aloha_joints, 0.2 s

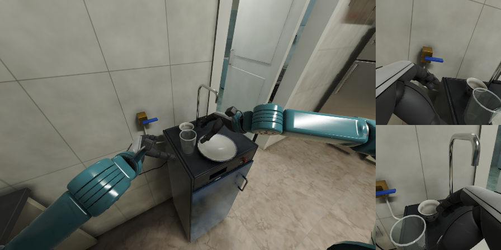R joints 79 81 -68 136 48 -50 109, 499 -232 110, 30 64 -71, 91 -42 0, 81, tips 15 -1 125, 21 94 126, 4 94 126. L joints 58 14 -58 127 11 -88 113, 481 -69 106, 24 -77 -59, -95 -31 1, 96, tips 15 9 124, 21 -102 125, 4 -102 125. Torso joints 247. Camera 174 -34 416, 75 -31 -59, -39 -92 0
[1.017, 0.242, -1.019, 2.218, 0.198, -1.538, 1.964, 1.00, 0.015, 0.009, 0.124, 0.021, -0.102, 0.125, 0.004, -0.102, 0.125, 1.370, 1.408, -1.194, 2.376, 0.840, -0.877, 1.907, 0.84, 0.015, -0.001, 0.125, 0.021, 0.094, 0.126, 0.004, 0.094, 0.126, 0.247]

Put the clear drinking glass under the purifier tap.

[1.020, 0.169, -1.059, 2.109, 0.146, -1.491, 1.970, 1.00, 0.015, 0.009, 0.124, 0.021, -0.102, 0.125, 0.004, -0.102, 0.125, 1.377, 1.565, -1.177, 2.287, 1.120, -0.697, 1.594, 0.84, 0.015, -0.001, 0.125, 0.021, 0.095, 0.126, 0.005, 0.095, 0.126, 0.247]
